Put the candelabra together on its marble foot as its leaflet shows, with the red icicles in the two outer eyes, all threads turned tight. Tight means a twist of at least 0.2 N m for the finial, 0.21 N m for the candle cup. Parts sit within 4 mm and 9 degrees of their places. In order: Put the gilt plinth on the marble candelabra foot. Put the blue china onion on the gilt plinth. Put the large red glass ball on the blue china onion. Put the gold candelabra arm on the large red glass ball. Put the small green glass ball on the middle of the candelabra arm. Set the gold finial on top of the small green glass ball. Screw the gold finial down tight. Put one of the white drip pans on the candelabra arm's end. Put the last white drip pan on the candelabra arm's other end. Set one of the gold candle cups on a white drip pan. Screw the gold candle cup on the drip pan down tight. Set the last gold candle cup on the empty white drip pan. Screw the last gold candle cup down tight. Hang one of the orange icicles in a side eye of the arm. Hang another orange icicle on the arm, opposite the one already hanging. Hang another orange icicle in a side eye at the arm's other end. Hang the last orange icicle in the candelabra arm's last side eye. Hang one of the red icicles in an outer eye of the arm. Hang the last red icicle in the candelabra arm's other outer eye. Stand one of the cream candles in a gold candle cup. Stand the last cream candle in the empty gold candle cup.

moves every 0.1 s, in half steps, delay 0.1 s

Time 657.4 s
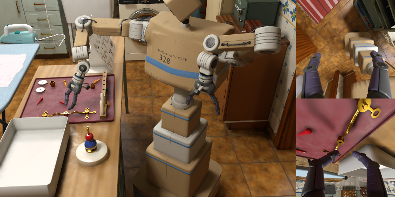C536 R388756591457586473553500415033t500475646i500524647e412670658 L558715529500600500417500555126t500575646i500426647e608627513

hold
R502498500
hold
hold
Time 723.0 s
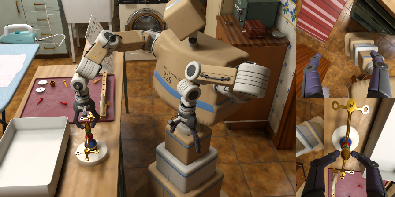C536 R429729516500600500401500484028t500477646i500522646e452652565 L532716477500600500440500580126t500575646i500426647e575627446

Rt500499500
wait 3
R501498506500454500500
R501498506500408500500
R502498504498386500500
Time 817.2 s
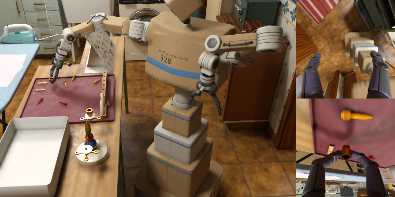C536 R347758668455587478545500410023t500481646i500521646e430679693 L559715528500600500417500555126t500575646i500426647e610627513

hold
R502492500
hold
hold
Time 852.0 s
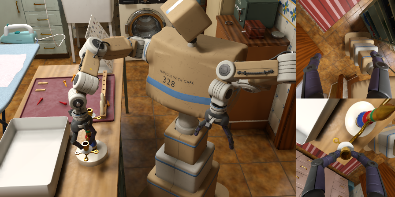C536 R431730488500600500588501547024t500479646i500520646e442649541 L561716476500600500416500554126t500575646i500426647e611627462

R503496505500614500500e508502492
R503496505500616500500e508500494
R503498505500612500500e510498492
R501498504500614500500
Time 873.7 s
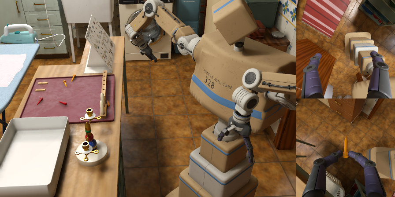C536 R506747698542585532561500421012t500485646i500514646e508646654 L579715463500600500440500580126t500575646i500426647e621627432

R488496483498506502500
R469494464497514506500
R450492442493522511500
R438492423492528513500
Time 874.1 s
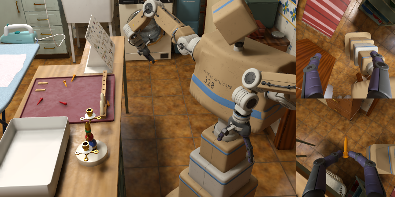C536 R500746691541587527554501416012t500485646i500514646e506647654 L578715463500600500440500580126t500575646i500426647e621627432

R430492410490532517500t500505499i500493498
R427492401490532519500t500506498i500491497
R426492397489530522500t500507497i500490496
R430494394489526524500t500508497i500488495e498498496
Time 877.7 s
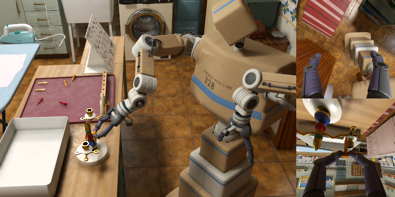C536 R442720492423562484521500402011t500486645i500514646e495652553 L579716462500600500440500580126t500575646i500426647e621626432

R503534490
R502526504
Rt500507498i500490497
R502502504t500504499i500494498
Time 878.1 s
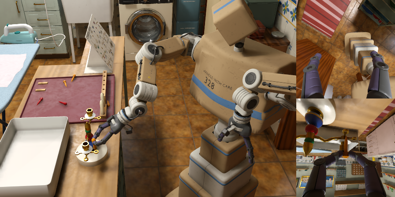C536 R441725488423562484520500402011t500486646i500514646e499659548 L579716463500600500440500580126t500575646i500426647e621626432

hold
hold
hold
R501498508
R501498510
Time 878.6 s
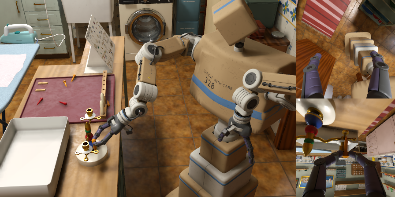C536 R442726488423562484520500402012t500485646i500514646e498659548 L579716462500600500440500580126t500575646i500426647e621627432

hold
hold
hold
R502508504500500502500
R504518503
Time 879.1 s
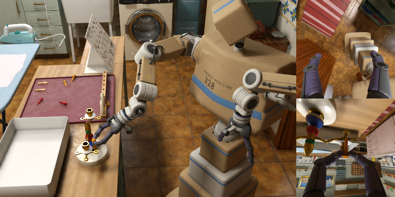C536 R442726489423562484520500402012t500485646i500514646e498660548 L579716462500600500440500580126t500575646i500426647e621627432

R502526504
R502528504
R501534504
R500536502
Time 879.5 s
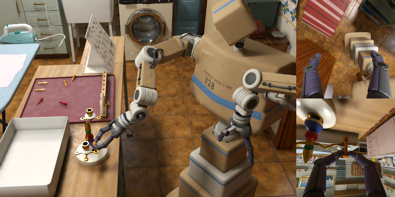C536 R442732489423561484520500402012t500485646i500514646e498663548 L579716462500600500440500580126t500575646i500426647e621627432

R502532504
R502524504
R501516504
R501512504
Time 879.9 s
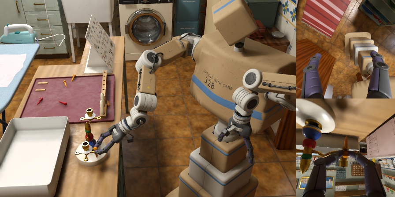C536 R442739489423561484520500402012t500485646i500514646e499668547 L579716462500600500440500580126t500575646i500426647e621627432

R501506504
hold
hold
Rt500503498i500495498
Rt500501500i500498500
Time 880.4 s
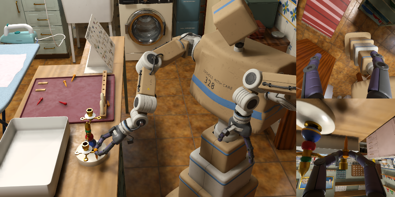C536 R442740489423561484520500402012t500485646i500514646e499669546 L579716462500600500440500580126t500575646i500426647e621627432

Rt500499500i500501500
Rt500497500i500503500
Rt500495500i500505500
Rt500493500i500507500
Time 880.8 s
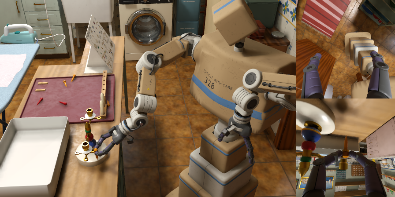C536 R442740489423561484520500402018t500482646i500517646e499669546 L579716462500600500440500580126t500575646i500426647e621627432

Rt500495500i500505500
Rt500498500
R504494503
R511476505
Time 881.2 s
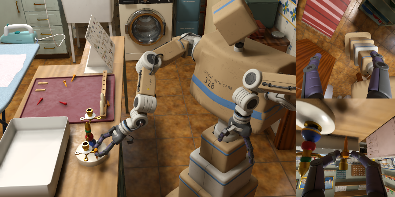C536 R442740489423561484520500402027t500478646i500522646e499669547 L579716462500600500440500580126t500575646i500426647e621627432

R520458514t500494500i500506500
R522450544499500496500t500482500i500518500e476450531
R516456577501502490500t500477500i500523500e460442553
R506472608504502485500
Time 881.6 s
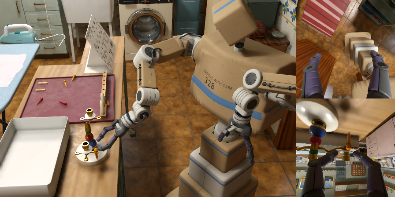C536 R445732494423562484521500402047t500467646i500531647e496663550 L579716462500600500440500580126t500575646i500426647e621627432

R498490625504502481500e447452591
R495506634504504481500e451462603
R497512635506504481500e456476611
R501518633506504481500e460492616
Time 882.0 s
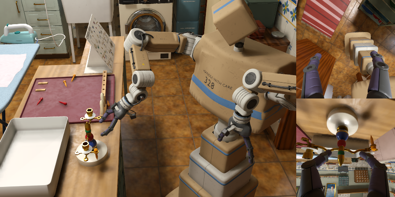C536 R445732522432572487519500402074t500454646i500545646e483651574 L579716463500600500440500580126t500575646i500426647e621627432

R503522633504504483500e469500617
R503526633504504483500e477506622
R505528632504502483500e485522631
R506528628504502485500
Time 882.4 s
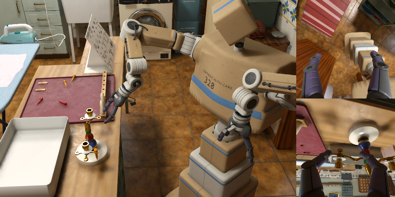C536 R446737549441580489517500402074t500454646i500545646e478653601 L578715463500600500440500580126t500575646i500426647e621626432

R506530628504504485500
R504532628502504486500
R502532625502504486500
R502534627502506486500e551560629
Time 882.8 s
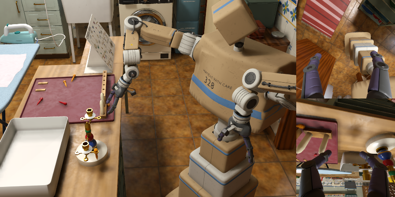C536 R447743572448585491516500401074t500454646i500545646e480658622 L578715463500600500440500580126t500575646i500426647e621627432

R500534623502506484500
R494536626504506483500
R491538622504508483500
R490538610502508486500
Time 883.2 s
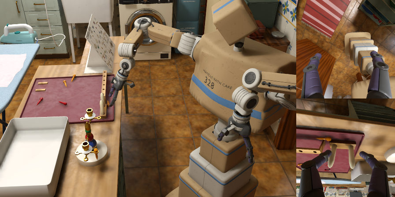C536 R445753602459591495510500401074t500454646i500545646e496672651 L578715463500600500440500580126t500575646i500426647e621627432

R490536596502506488500
R491532570503504492500
R493526541501504496500
R496514519
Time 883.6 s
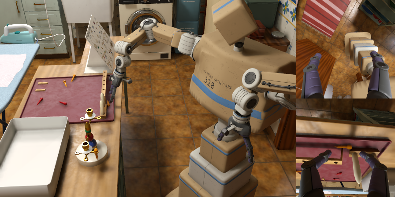C536 R443760617466594497507500400074t500454646i500545646e501675655 L578715463500600500440500580126t500575646i500426647e621627432

hold
hold
hold
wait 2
R503494496
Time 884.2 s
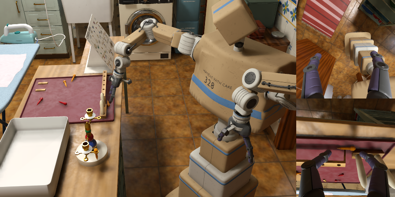C536 R443761618466594498507500400074t500454646i500545646e502675656 L578715463500600500440500580126t500575646i500426647e621627432

R505494493
hold
hold
hold
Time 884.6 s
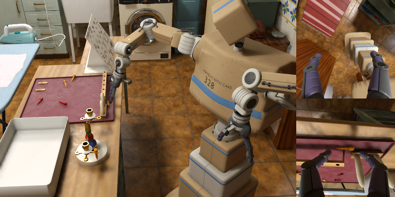C536 R443761617466594498507500400074t500454646i500545646e501675655 L578715463500600500440500580126t500575646i500426647e621627432

R498508500
R494520499
R490530499
R490532499
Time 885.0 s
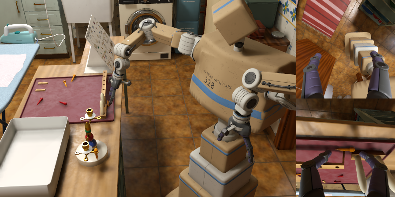C536 R442765617466594498506500400074t500454646i500545646e499674653 L578715463500600500440500580126t500575646i500426647e621627432

R492526499
R496520501
R497510510500500500500
R501502520
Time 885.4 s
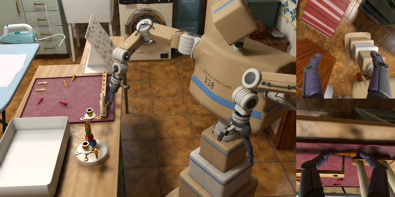C536 R440770617466594498507500400074t500454646i500545646e497674651 L578715463500600500440500580126t500575646i500426647e621627432

R506498528
R510498529
R510498531i500497501
R510498529
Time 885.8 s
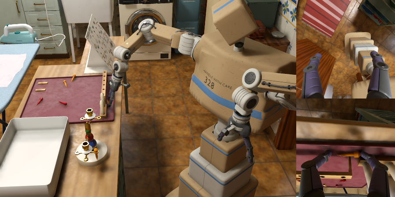C536 R441770623466594497507500400076t500454646i500548646e501675655 L578715463500600500440500580126t500575646i500426647e621627432

R510498529
R508498529t500501500i500497500
R506498531t500505500i500493500
R504498530t500509499i500487499
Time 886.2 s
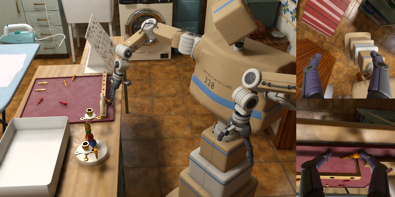C536 R441770628466594497507499400076t500455646i500547647e503676657 L578715463500600500440500580126t500575646i500426647e621627432

R502498530t500499500i500498500
R502498530i500501500
R502498528i500505500
R501498524t500497500i500502500
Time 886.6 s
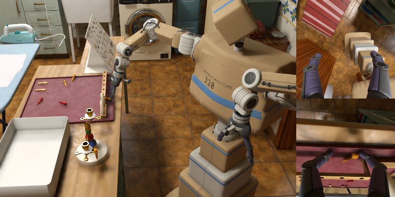C536 R441770634466594497507500400073t500456646i500545646e506676659 L578715463500600500440500580126t500575646i500426647e621627432

R502498516
Rt500498500
Rt500499500
Ri500498501
R502498500t500506500i500493501
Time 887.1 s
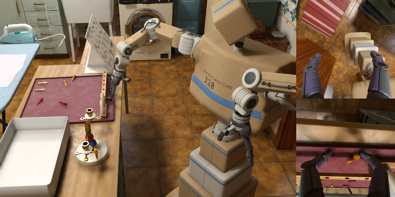C536 R441770636466594497506500400077t500454646i500548646e507676660 L578715463500600500440500580126t500575646i500426647e621627432

R495498493t500511500i500487500
R488498485i500488500
R490500487t500511500i500488500
Rt500512500i500488500
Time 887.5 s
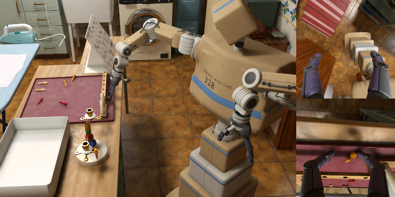C536 R439770635466594498506500400057t500464646i500537646e505676658 L578715463500600500440500580126t500575646i500426647e620627432

Rt500512500i500488500
Rt500511500i500488500
Rt500506500i500490500
R502500498500498500500t500505500i500495500
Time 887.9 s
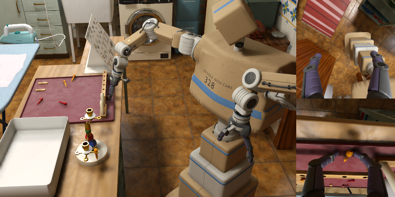C536 R439770635466594498506500400036t500474646i500527646e505676658 L578715463500600500440500580126t500575646i500426647e620627432

Rt500502499i500499500
Rt500506498i500494498
R502500498500502500500t500510497i500488497
R503498496500512502500t500512496i500484495
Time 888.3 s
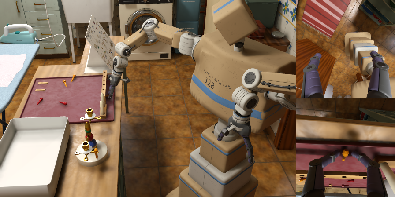C536 R439770634466594498507500400028t500478645i500522646e505676658 L578715463500600500440500580126t500575646i500426647e620627432

R505496493499522504500t500510497
R505494493499526506500t500494503i500507503
R505494493501524504500t500492503i500510504
R503496496500514502500t500491503i500511504
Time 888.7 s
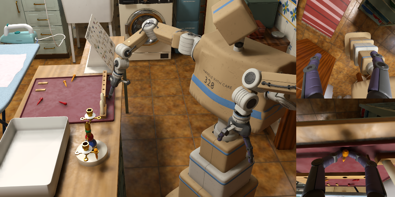C536 R440770634464593503492500400017t500482645i500516645e504676658 L578715463500600500440500580126t500575646i500426647e621627432

Ri500504501
hold
R502496500i500502500
Rt500499500
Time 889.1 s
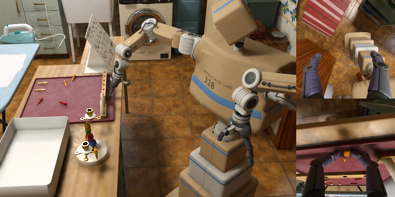C536 R440770633464593505488500401028t500477646i500522647e504676657 L578715463500600500440500580126t500575646i500426647e621627432

Ri500501500
Ri500499500
Rt500501500
Rt500502500
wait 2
R504498499
R504498499500502502500
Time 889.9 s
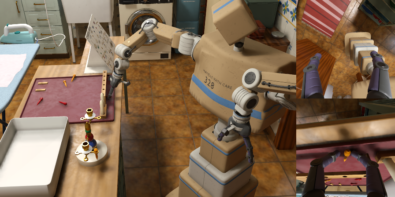C536 R439770633464593505488500401028t500478646i500522647e504676657 L578715463500600500440500580126t500575646i500426647e621627432

hold
hold
R502498500500506500500
R503500496500512500500t500501499
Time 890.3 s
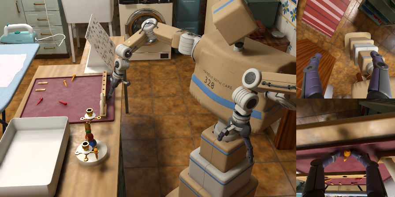C536 R440770633463593505487500401027t500478646i500522647e504676657 L578715463500600500440500580126t500575646i500426647e621627432

R503500496500514500500
R503500496498512500500
hold
R502498498
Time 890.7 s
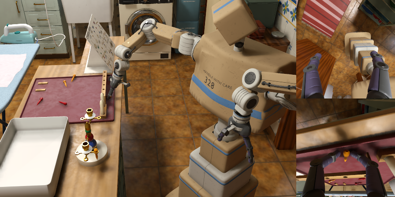C536 R440770633463593508478500402025t500478645i500520646e502675656 L578715463500600500440500580126t500575646i500426647e621627432

hold
Rt500504501i500496501
hold
Ri500496500
Rt500506500i500494500
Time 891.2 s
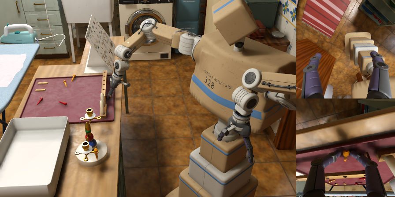C536 R440770632463593508478500402022t500480646i500519647e502675656 L578715463500600500440500580126t500575646i500426647e621627432

Rt500506500i500494500
Rt500506500i500494500
R502500498500500500500t500502499i500498499
Rt500506497i500492496
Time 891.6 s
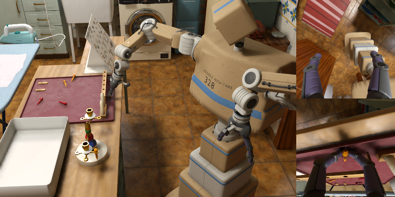C536 R440770633463593508478500402014t500483647i500514648e502675656 L578715463500600500440500580126t500575646i500426647e620627432

Rt500510496i500487494
Rt500513495i500484493
hold
hold
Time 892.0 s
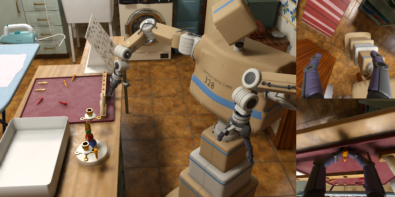C536 R440770633464593509478500403012t500484646i500513646e502675656 L578715463500600500440500580126t500575646i500426647e620627432

R510484499
R518470500
R533474502t500509497i500487495
R545484504t500510496i500485494
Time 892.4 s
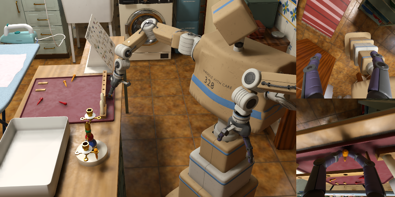C536 R441767633464593508478500402011t500485646i500513646e504675657 L578715463500600500440500580126t500575646i500426647e621627432

R547470504i500487495
R536444501t500506498i500492497
R522414501t500507497i500490496
R510394501t500508497i500488496
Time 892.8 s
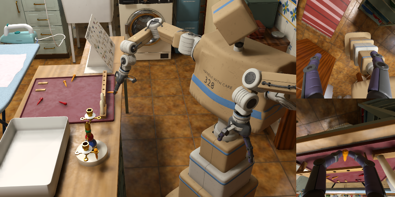C536 R449761633463593508478500402012t500485646i500513646e512676663 L578715463500600500440500580126t500575646i500426647e621627432

R504398501t500510496i500486494e498480502
R502414500t500511496i500485494e492466497 Le496498502
R502432498t500511495i500484493e491454495 Le500498502
R502444498e493452493
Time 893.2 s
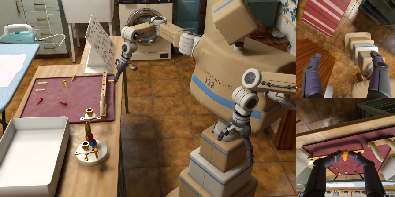C536 R451740634463593508478499402011t500485646i500513646e514670664 L578716463500600500440500580126t500575646i500426647e620626432

R502460498e493464493
R502478498t500508497i500488495e498480498
Rt500505498i500492497
R502496500i500493498
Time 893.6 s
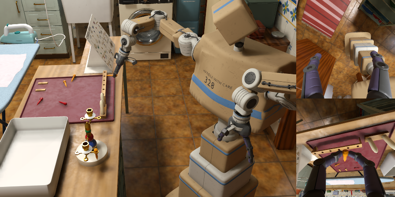C536 R451734633463593508478500402011t500485646i500513646e513665663 L578715463500600500440500580126t500575646i500426647e621626432

hold
hold
B500499501
B502497507
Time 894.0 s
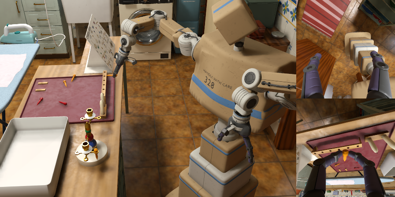C536 R451734633464593508478500402012t500484646i500514647e513665663 L578715463500600500440500580126t500575646i500426647e621626432

B504492517
B507486528
B510481538
B513477549
